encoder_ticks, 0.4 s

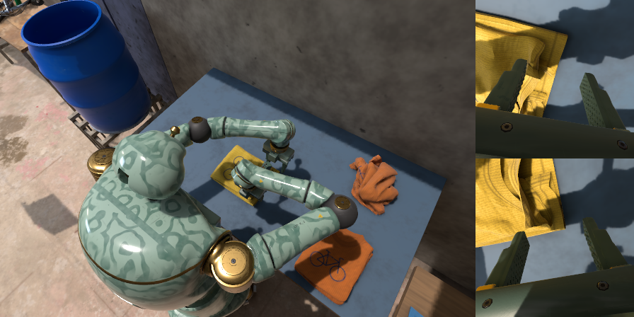R joints 96 32 -98 134 -141 105 71, 357 -98 85, 14 -1 -99, -1 -100 0, 60. L joints 88 -13 -80 52 117 -117 -77, 512 -101 86, -9 0 -100, -1 -100 0, 60. Torso joints 268. Base. Camera 36 -354 1020, 38 37 -85, 60 -80 -8
3145,2411,930,3574,448,3247,2852,60,3052,1902,1142,2644,3374,717,1168,60,268,0,0,2048

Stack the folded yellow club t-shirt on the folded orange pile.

3079,2429,926,3548,414,3174,2855,70,3030,1898,1109,2624,3350,704,1168,70,268,0,0,2048
